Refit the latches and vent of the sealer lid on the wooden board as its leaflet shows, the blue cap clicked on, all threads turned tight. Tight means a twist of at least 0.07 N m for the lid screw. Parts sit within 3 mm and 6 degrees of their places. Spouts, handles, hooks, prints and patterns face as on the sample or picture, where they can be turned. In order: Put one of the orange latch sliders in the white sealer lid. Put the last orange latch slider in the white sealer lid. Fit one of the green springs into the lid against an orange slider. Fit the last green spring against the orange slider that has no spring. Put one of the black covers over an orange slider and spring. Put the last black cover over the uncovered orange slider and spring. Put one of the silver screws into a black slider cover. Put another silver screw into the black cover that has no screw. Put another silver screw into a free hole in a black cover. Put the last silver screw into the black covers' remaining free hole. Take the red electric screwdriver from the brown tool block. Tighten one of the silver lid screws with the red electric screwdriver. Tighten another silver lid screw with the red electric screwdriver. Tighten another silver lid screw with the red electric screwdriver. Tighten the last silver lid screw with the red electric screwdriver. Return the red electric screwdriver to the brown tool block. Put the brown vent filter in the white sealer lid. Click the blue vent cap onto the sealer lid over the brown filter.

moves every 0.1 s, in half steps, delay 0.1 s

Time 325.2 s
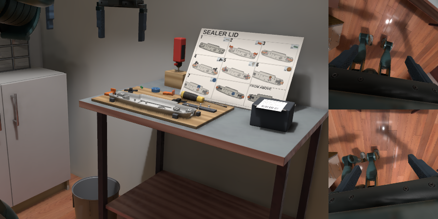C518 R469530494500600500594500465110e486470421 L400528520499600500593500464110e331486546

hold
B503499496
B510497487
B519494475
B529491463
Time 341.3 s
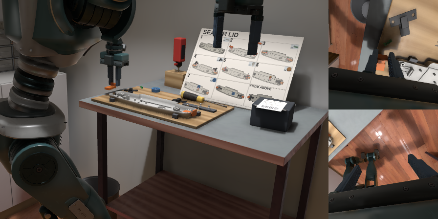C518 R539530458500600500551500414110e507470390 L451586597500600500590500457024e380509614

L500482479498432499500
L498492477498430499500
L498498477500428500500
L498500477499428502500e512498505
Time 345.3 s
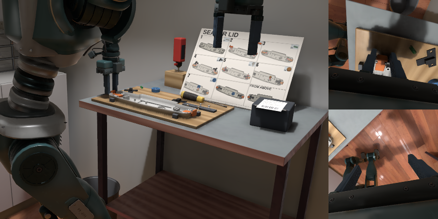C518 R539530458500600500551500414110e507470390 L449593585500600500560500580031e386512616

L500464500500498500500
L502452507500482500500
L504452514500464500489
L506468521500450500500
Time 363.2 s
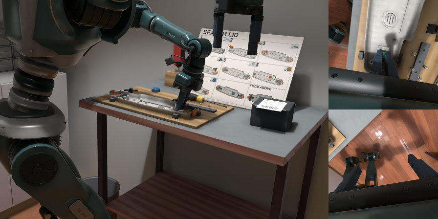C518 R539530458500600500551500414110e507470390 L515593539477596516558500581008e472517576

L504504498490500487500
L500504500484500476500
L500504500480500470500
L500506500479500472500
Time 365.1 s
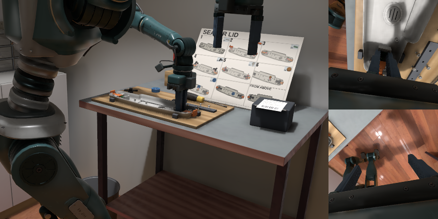C518 R539530458500600500551500414110e507470390 L515595538500600500558500581015e464518589

L500486500
L500494500500500500497
hold
L500500500500500500497
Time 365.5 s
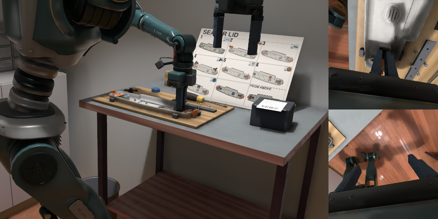C518 R539530458500600500551500414110e507470390 L515592538500600500558500581007e463517589

hold
L500502500
L500506500
L500510500
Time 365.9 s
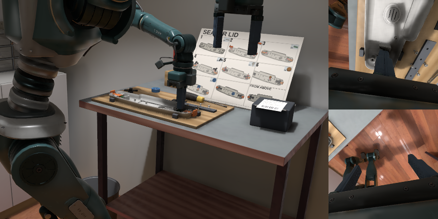C518 R539530458500600500551500414110e507470390 L515592538500600500558500581000e463517589

L500514500
L500514500
L500514500
hold
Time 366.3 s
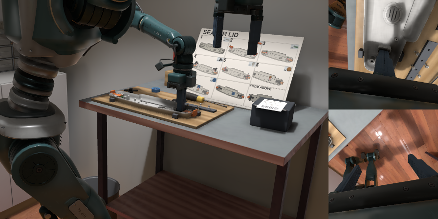C518 R539530458500600500551500414110e507470390 L515594538500600500558500581000e463518589

hold
L500492500
L497468503
L491444514498506499500
L479438532500512500525
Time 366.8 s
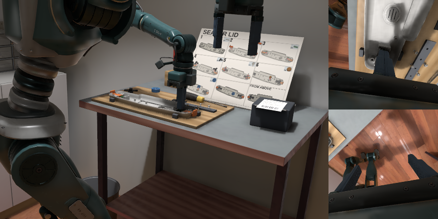C518 R539530458500600500551500414110e507470390 L515589539500600500559500581000e462515591

L461460556500522500500
L448484577500532500500e436478561
L444498586500536500500e424484562
L444500586500536500500e421488556
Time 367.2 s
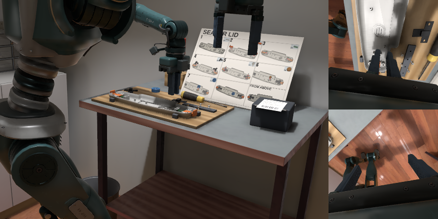C518 R539530458500600500551500414110e507469390 L506582552500600500573500568024e449509603

L441504586502536501500e419494550
L442500587502536501500e416492544
L442498587502536501500
L441500586499536502500
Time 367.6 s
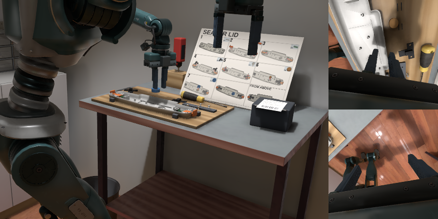C518 R539530458500600500551500414110e507470390 L493582571501600500589499546025e430508613

L442500587499536502500
L442502587502536501500
L442502584502536501500
L442502584502536501500
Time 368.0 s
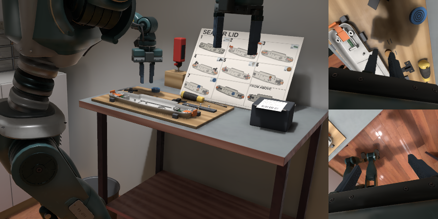C518 R539530458500600500551500414110e507470390 L480582590500600500598500520025e410507618

L446510583500530500500e429498503
L451520574500522500500e440498499
L464528556502512501500
L475530536
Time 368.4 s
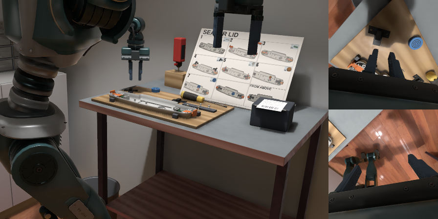C518 R539530458500600500551500414110e507470390 L469585607500600500600500501025e397508618

L486520520
hold
hold
hold
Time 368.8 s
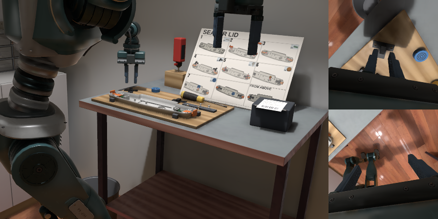C518 R539530458500600500551500414110e507470390 L467588611499600500600501500025e396508618

hold
L501516498
L498530499498502499500
L498536499
L500530500
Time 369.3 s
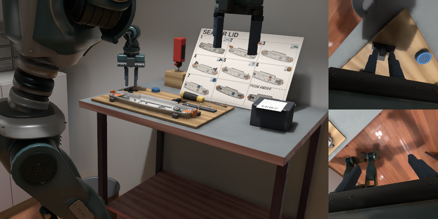C518 R539530458500600500551500414110e507470390 L467594610500600500600500499025e397510618

L500518500
L500506500
hold
L498500499500500500475
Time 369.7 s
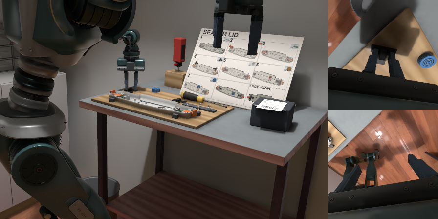C518 R539530458500600500551500414110e507470390 L467596610500600500600500499025e398511618

hold
hold
hold
hold
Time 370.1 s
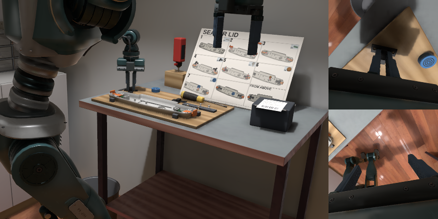C518 R539530458500600500551500414110e507470390 L466596610500600500600500499012e398511618

hold
L500478500
L500456497500496500500
L496444483500480500500
L490448465500460500500
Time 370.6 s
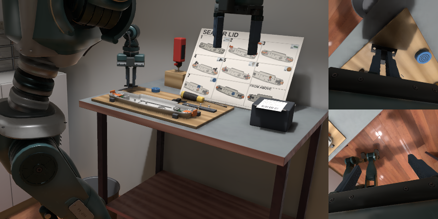C518 R539530458500600500551500414110e507470390 L466588609500600500600500506012e395509617

L487466450500444500500
L484488442500434500500
L482500438500430500500e500500500
L483502436500430500500e504498501
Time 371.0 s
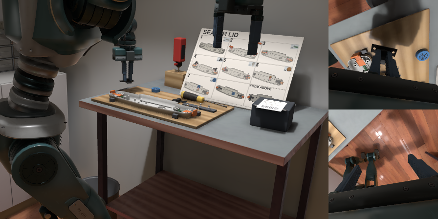C518 R539530458500600500551500414110e507470390 L462584597500600501587499550012e393508617

L483508431497434500500e507504501
L480514428497442500500e516508500
L482522438500464500500
L486524454500486500500
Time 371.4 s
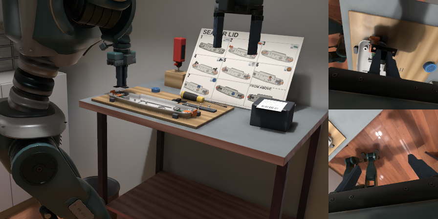C518 R539530458500600500551500414110e507469390 L458587582500600500560500580012e396509617

L492516475
hold
hold
hold
L505502497499500507500
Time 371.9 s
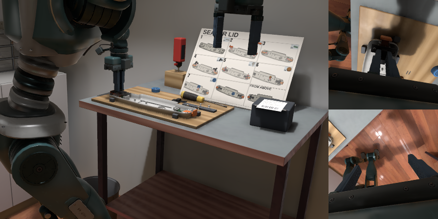C518 R539530458500600500551500414110e507469390 L457589579500600500559500581012e397510618

L508504494498500514500
L506506492498500514500
L505508494498500509500
L503508497499500504500
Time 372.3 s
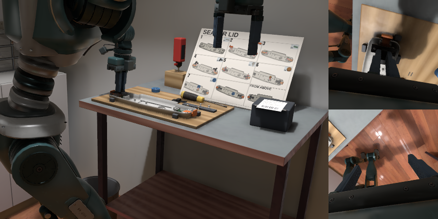C518 R539530458500600500551500414110e507469390 L459590578491600499559506581012e404511618

L502508501
L504506501
L509504502500500497500
L506506502502500488500
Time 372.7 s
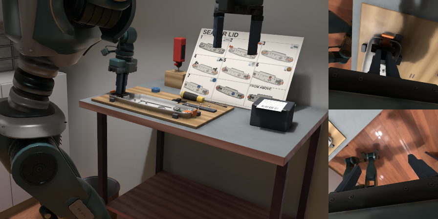C518 R539530458500600500551500414110e507469390 L459591578490600498559507581012e405512618

L500508500503500481500
L498506499502500486500
L498504499501500496500
hold
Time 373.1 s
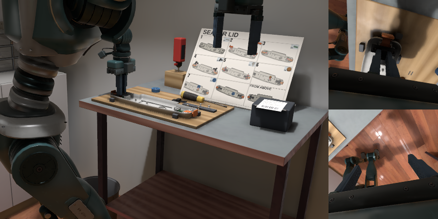C518 R539530458500600500551500414110e507469390 L460592578500600500559500581012e401512618

hold
L500500500
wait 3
L500500500500500500510
L500500500500500500507
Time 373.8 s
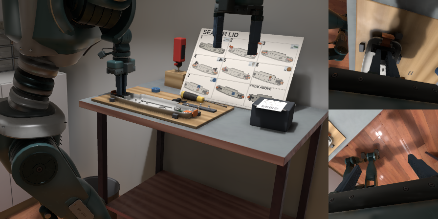C518 R539530458500600500551500414110e507469390 L460592578500600500559500581012e401512618

hold
hold
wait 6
L500480500
L504460501500496500506
